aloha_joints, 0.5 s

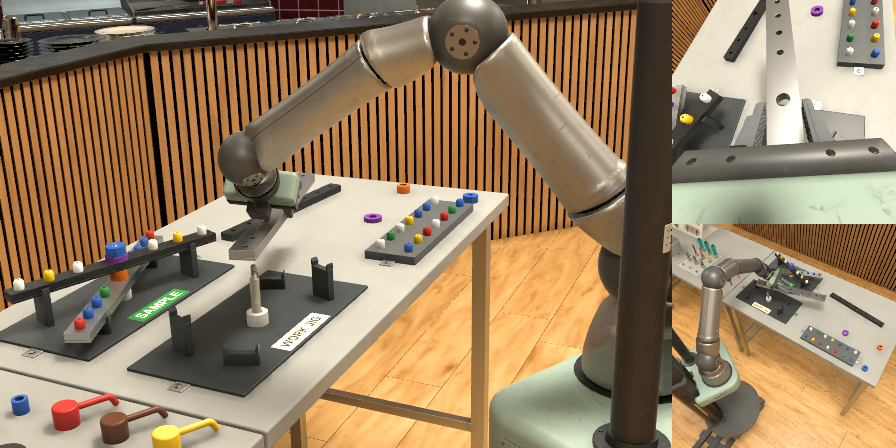R joints -45 32 -7 93 -58 62 -60, 593 229 953, 59 -54 -60, -72 -69 -8, 41. Torso joints 409. Base. Camera -646 965 1422, 78 -54 -33, -58 -81 -4
[-0.778, 0.554, -0.117, 1.629, -1.018, 1.085, -1.040, 0.37, 0.409, 0.000, 0.000, 0.000]

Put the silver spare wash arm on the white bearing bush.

[-0.940, 0.510, -0.043, 1.661, -1.008, 1.208, -0.974, 0.28, 0.409, 0.000, 0.000, 0.000]
